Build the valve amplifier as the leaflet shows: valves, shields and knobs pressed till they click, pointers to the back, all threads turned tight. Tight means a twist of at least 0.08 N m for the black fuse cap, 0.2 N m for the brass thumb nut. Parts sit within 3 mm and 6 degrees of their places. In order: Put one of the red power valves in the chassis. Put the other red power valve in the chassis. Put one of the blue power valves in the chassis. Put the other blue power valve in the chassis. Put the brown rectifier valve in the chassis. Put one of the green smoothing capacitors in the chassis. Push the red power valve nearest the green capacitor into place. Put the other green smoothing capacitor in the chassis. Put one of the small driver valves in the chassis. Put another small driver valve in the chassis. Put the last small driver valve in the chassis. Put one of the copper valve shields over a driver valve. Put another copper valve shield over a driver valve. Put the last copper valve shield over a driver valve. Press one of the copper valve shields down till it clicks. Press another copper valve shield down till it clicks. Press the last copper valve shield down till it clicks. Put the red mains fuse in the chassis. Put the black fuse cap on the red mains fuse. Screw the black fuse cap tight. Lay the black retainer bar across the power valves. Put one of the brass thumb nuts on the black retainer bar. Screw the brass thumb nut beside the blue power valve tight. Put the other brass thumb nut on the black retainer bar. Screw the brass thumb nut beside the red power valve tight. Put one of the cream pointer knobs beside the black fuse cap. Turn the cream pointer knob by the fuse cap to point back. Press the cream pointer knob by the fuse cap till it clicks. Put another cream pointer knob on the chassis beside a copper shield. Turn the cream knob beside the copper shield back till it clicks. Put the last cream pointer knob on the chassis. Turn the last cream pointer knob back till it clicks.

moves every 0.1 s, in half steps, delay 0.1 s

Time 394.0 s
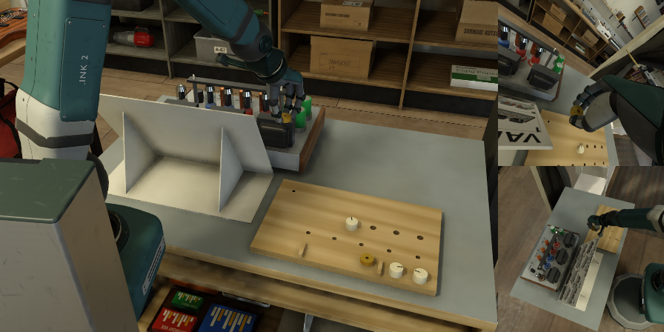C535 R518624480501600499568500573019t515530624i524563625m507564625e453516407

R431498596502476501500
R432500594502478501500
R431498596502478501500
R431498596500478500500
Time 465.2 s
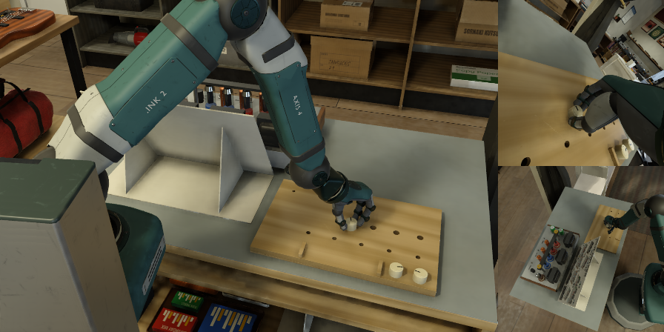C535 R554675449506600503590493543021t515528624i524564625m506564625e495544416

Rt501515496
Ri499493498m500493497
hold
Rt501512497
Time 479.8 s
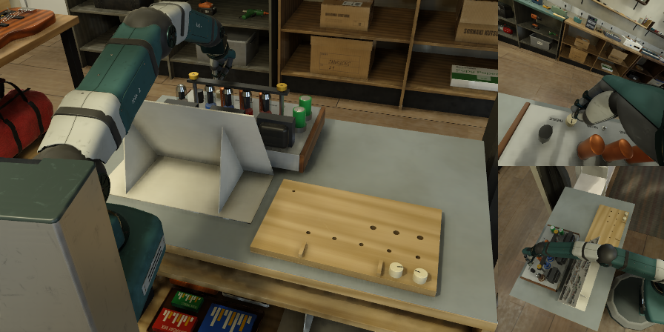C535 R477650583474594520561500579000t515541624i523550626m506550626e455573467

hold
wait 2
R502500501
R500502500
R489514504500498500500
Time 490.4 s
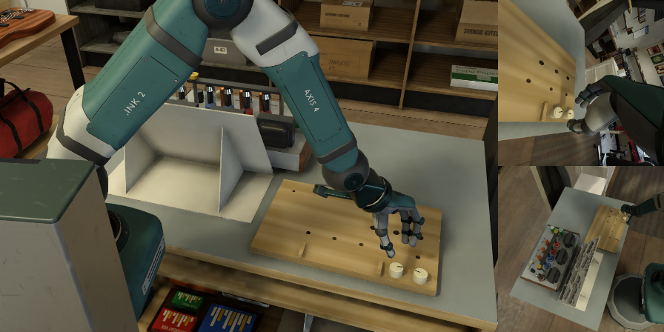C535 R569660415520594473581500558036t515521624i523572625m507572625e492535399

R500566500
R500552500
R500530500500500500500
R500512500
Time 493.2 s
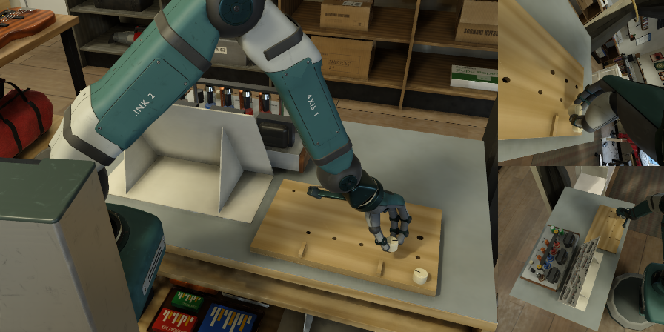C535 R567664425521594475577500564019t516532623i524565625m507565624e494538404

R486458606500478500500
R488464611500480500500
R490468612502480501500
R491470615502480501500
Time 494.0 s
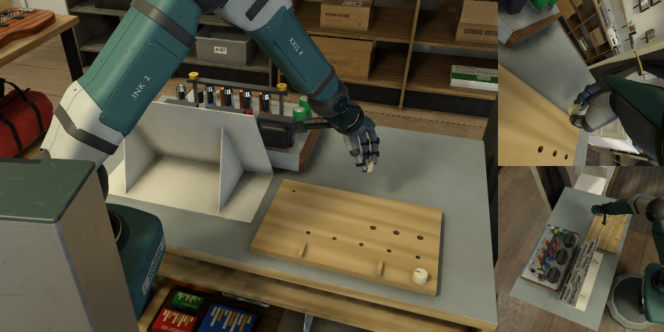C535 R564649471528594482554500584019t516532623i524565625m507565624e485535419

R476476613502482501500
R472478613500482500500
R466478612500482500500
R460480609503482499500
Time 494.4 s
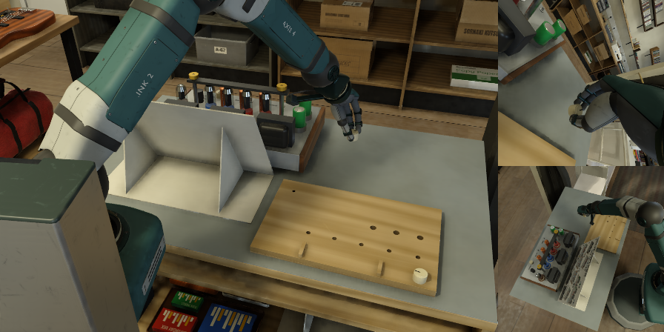C535 R559644495530594485542501591019t516532623i524565625m507565624e482539428

R455482607503482499500
R449484604500482500500
R446484603500482500500
R442488601502482501500
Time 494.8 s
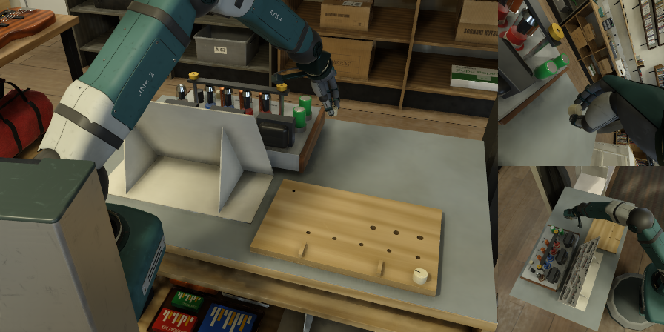C535 R550640517531594489530501595019t516532623i524565625m507565624e479543436

R439490602502484501500
R438494599502484501500
R440498600501484498500
R444504602501484498500
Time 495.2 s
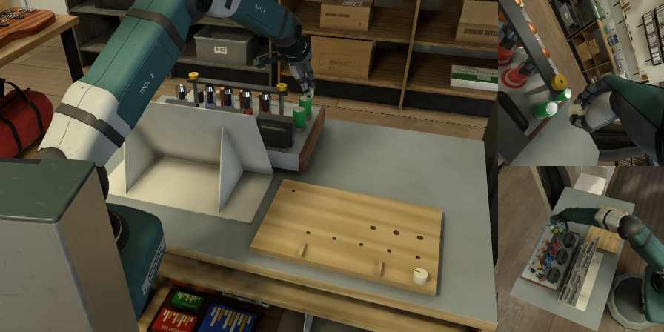C535 R538639538532594494518501598019t516532623i524565625m507565624e475549445

R447514603500486500500
R452526599502486501500
R461548588503488499500
R472564571503492499500
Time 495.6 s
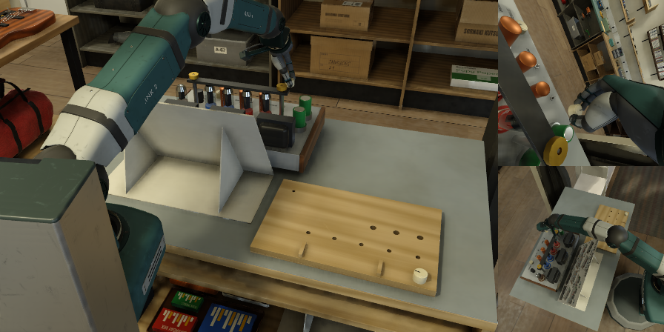C535 R527643560533594497507501600019t516532623i524565625m507565624e472563456

R485566542
R494556517
R499532502
R500512500
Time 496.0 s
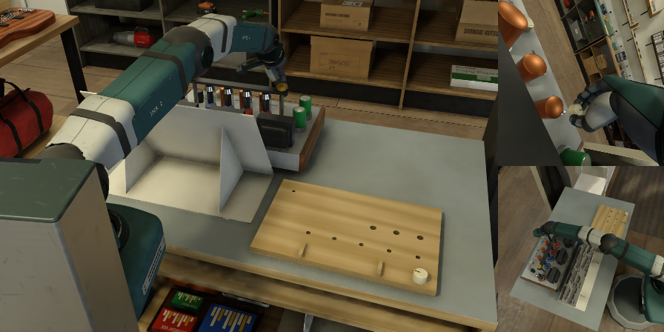C535 R525655567533594498505500600019t516532623i524565625m507565624e472580462

R500504500
hold
hold
hold
R500510500
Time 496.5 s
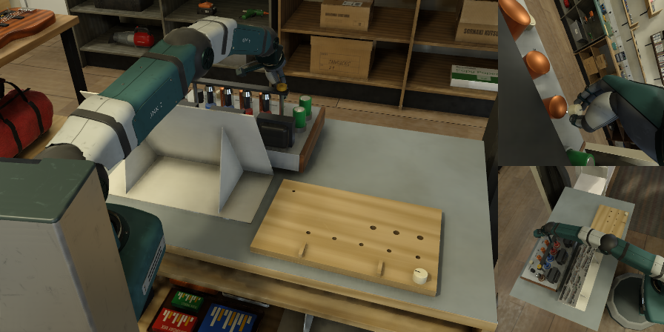C535 R525656567533594499505500600019t516532623i524565625m507565624e472581463

R502522501
R503524499t501512497i499495499
R503518499
R500512500
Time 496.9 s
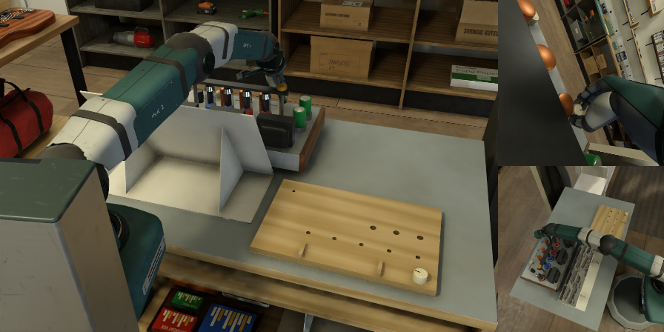C535 R525660567533594499505500600019t516532623i524565625m507565624e472584463

R500510500
hold
hold
R498508499
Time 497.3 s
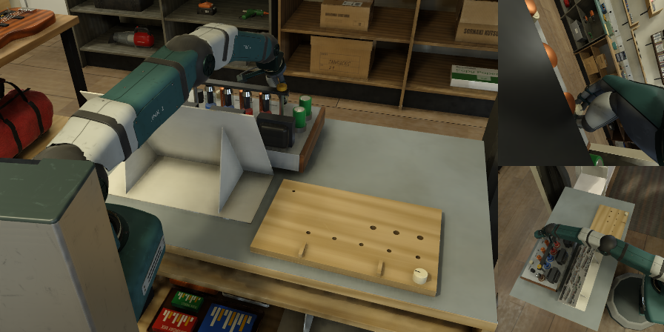C535 R525660567533594499505499600019t515532624i523565625m507565625e472585463

hold
hold
R500508500
R501508503
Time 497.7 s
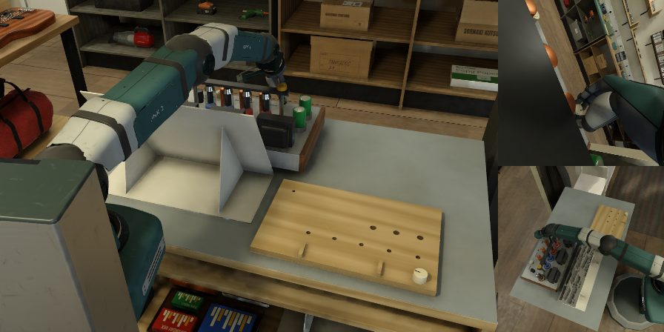C535 R525660567533594499505499600019t515532624i523565625m507565625e472584463

R499508502
R495508502498498499500
Rt503513496
R496508500
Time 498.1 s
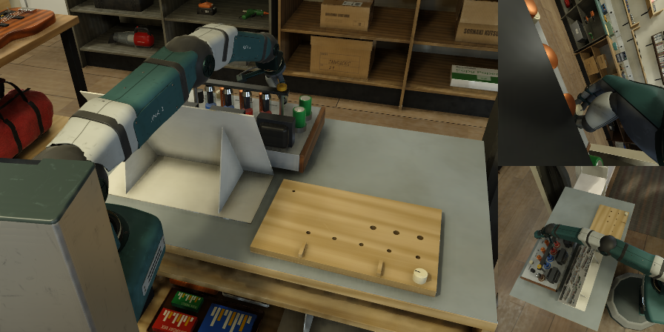C535 R525660567533594499504500600019t514531624i523565625m507565625e472585463

R497508496
R498508495
R501508494
R503508495499502502500
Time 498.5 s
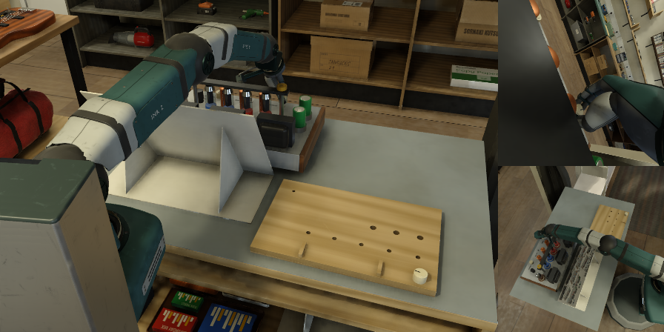C535 R524661567534594499504500600019t515532623i523566625m507566625e472584463

R505502498
R504500500
R505498503
hold
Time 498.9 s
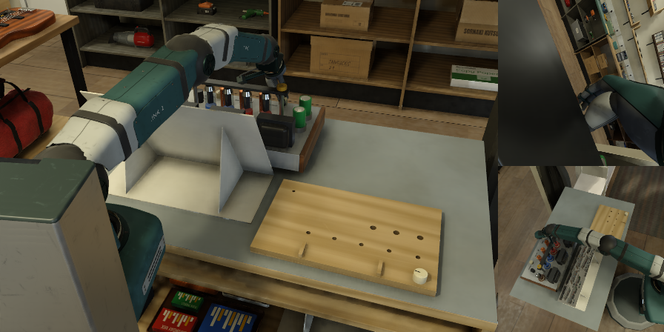C535 R525662567533594498505500600019t517532623i524566625m507565625e472585463

R503500504
R502500505
R499498502
R498498499
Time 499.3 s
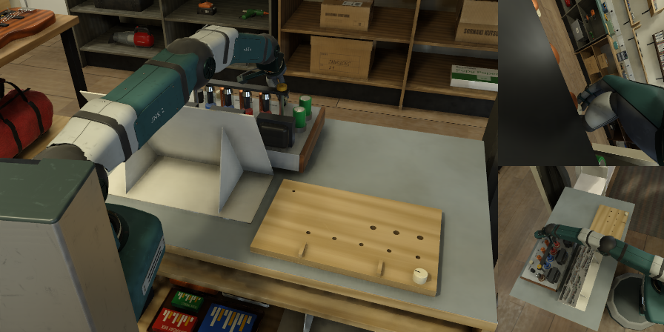C535 R525662567533594498505500600019t517531624i524565625m507564624e472586463

hold
hold
R500506500t499513496
R500512500
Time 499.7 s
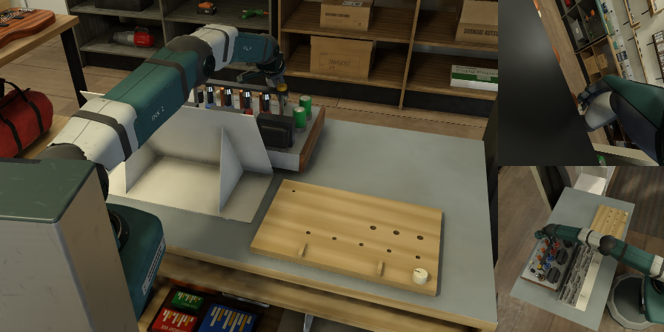C535 R525662567533594498505500600019t517531624i524565625m507564624e472585463

R499512502
hold
hold
Rt500510497i500496499m500495498
R501502503t500503499i500499500m500498499
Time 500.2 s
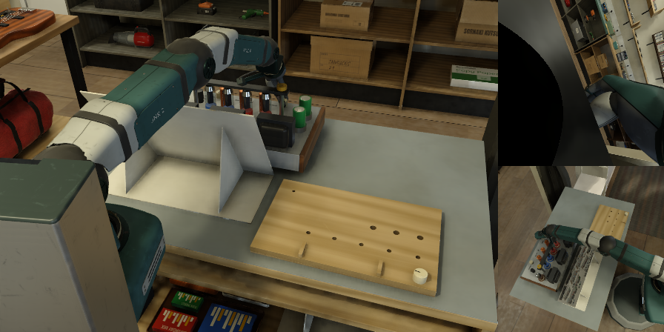C535 R525663567533594499505500600019t516531624i523565625m507565624e472586463

Rt500499500i500501500m500501500
Rt500497500i500504500m500504500
hold
Ri500502500m500502500
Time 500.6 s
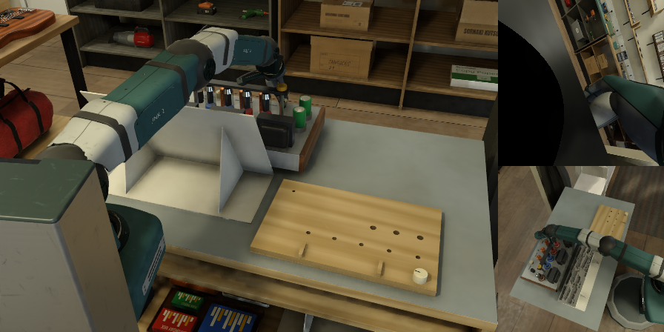C535 R525663567533594498505500600023t516528624i524566625m507566624e472587463

R503500499i500499500
hold
Rt500499500
Rt500498500i500501500
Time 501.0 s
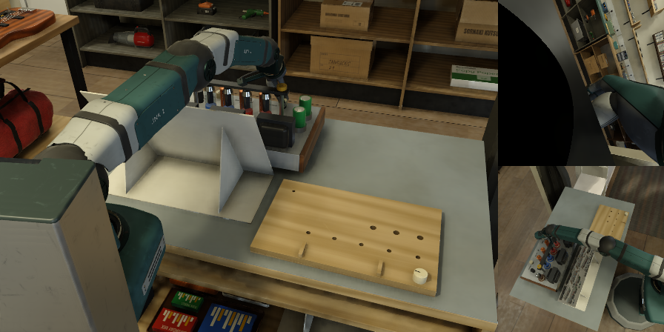C535 R525663567533594498505500600025t516528624i524567625m507568624e472587463

Rm500501501
R500490500t500498501
R500476500
R501472498501504503500
R504480495501510507500t500499500i500501500
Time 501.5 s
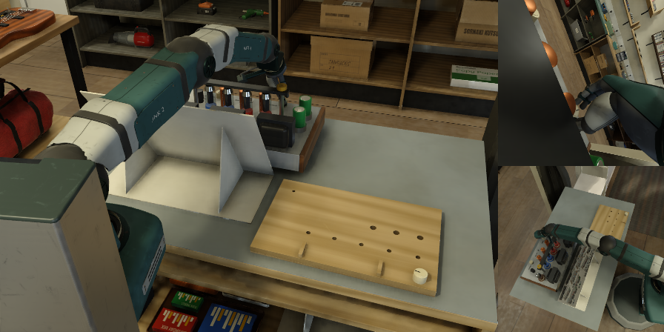C535 R525660567533594499505500600029t516525624i524568625m507569625e472586463

R511486494503518512500t500506500i500497501m500495500
R517494492505524518500
R518498491506528520500i500495500m500495500
R518498491506530520500t499504500i500493500m500495500
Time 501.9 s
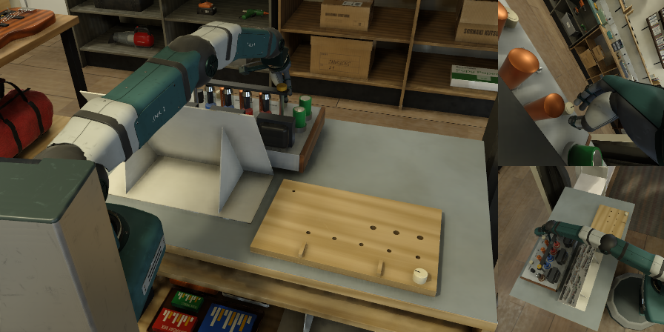C535 R527658566522597497520498598021t516530625i524566626m507565625e474585462

R518500489506530520500t499504500i500494500m500495500
R520500490506530520500t500504500i500494500m500495500
R518504491504528520500t500505500i500493500m500494500
R512506492504524515500t500505500i500494500m500494500
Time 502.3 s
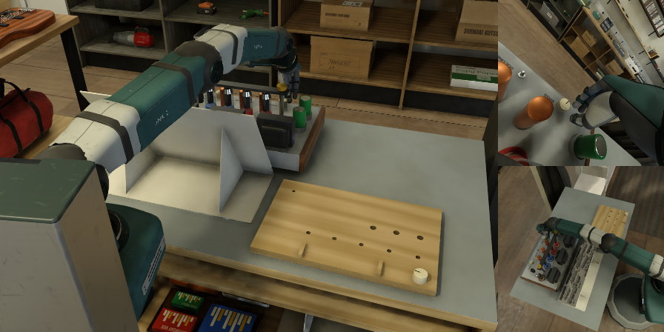C535 R531658564507600498541499591010t515534625i524559626m507559626e476587461

R510514493504516511500t500505500i500493500m500494500
R506524496t500505500m500495500
R503524499t500505500
R500512500t500504499i499497499m499497499
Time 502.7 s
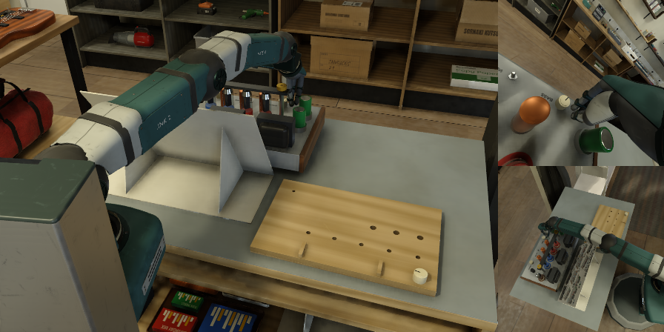C535 R532662563500600500550500587000t515540625i524552626m507552626e477591461

Rt500507498i499496498m499496498
hold
Rt500503499i499498499m500498499
Rt501503499
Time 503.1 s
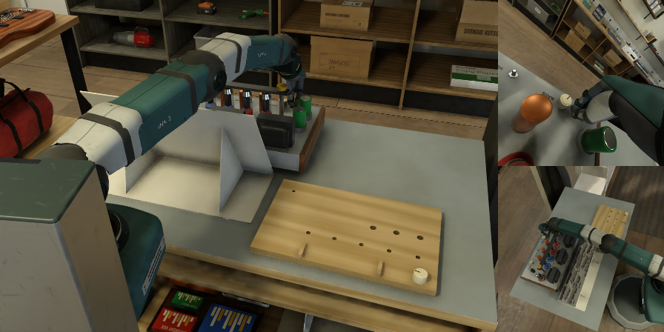C535 R532663563500600500550500587000t515542624i524550625m506550625e477592461

R498500499
R492500503
R487500505500498500500i500498499
R489500499
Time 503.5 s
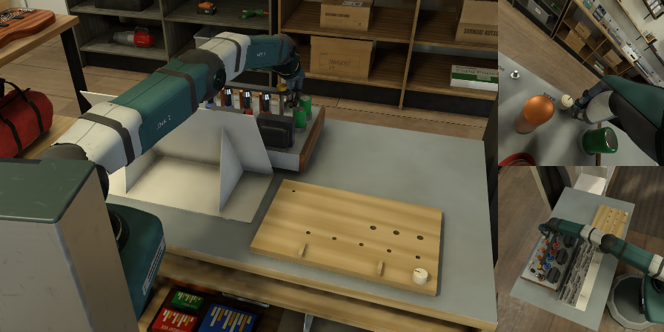C535 R531663563500600500549500587000t515542624i524551625m506550625e477591461

R494500495
R491500496
R491500496
R493500497
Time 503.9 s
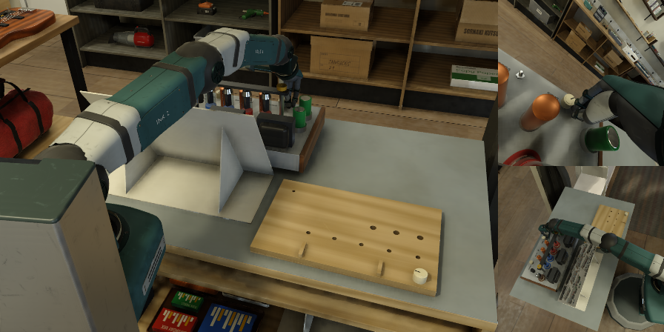C535 R529663562500600500549500587000t515542624i524550625m506550625e477587461

R493500497
R498500490
R506500492500502500500
R515500505
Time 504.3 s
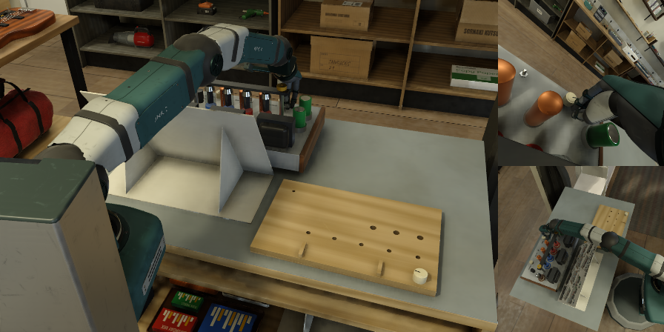C535 R529663561500600500549500587000t515542624i524550625m506550625e476583461

R516500514
R505500513
R494500508500498500500
R491500500
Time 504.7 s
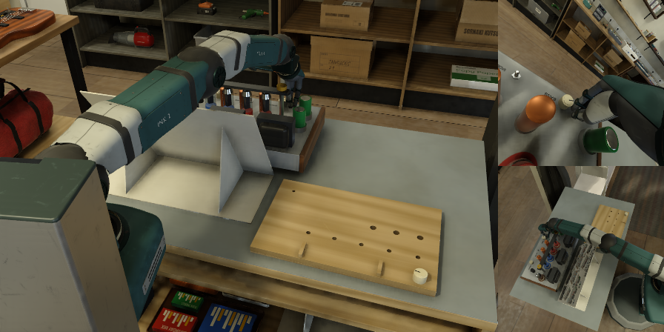C535 R530663563500600500549500587000t515542624i524550625m506550625e477590461

R493500497
R494500495
R494500495
R492500498
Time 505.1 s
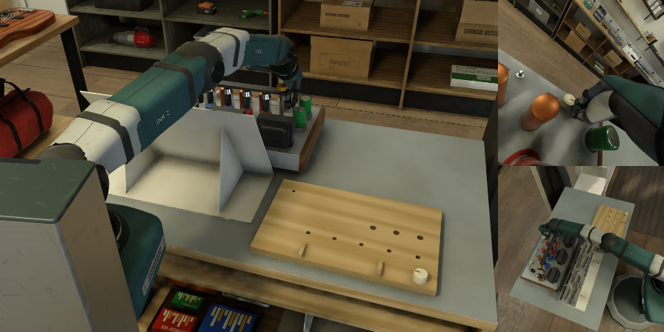C535 R530663562500600500549500587000t515542624i524550625m506550625e477587461

R493500497
R498502490
R506500492
R516500503500502500500
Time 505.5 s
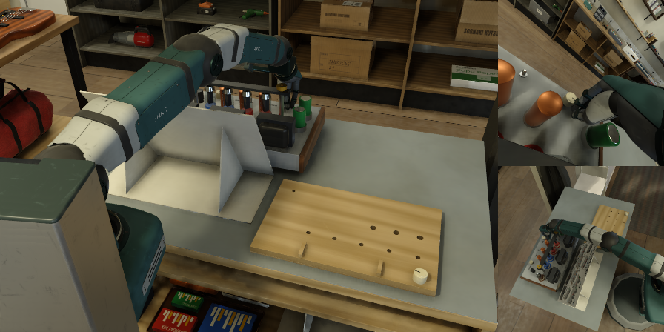C535 R529663561500600500549500587000t515542624i524550625m506550625e476584461

R516500514
R505500513500500500500
R492500507500498500500
R491500500
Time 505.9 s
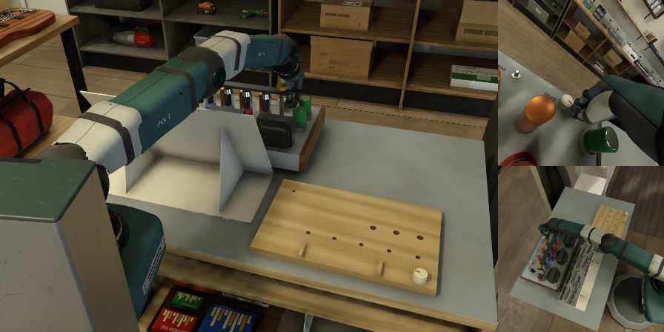C535 R531663563500600500549500587000t515542624i524550625m506550625e477590461

R495500497
R493500497
R493500497
R491500496
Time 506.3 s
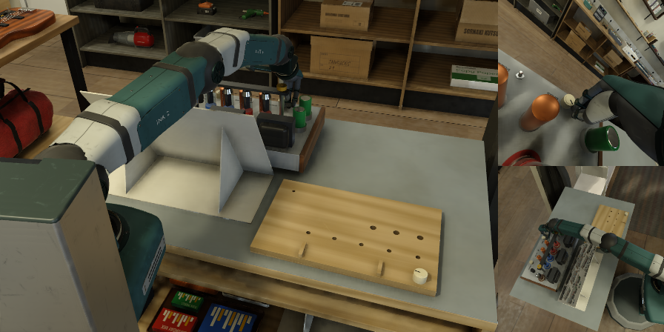C535 R529662562500600500549500587000t515541624i524550625m506550625e477587461

R493500497
R498500490
R506500492
R516500503500502500500
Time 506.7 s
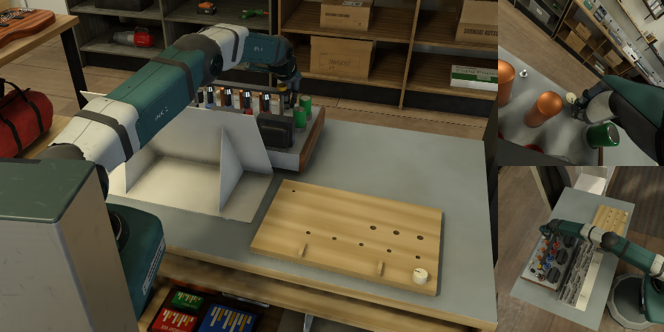C535 R529662561500600500549500587000t515541624i524550625m506550625e476584461

R516502514
R505502513500500500500
R494500508500498500500
R491498500
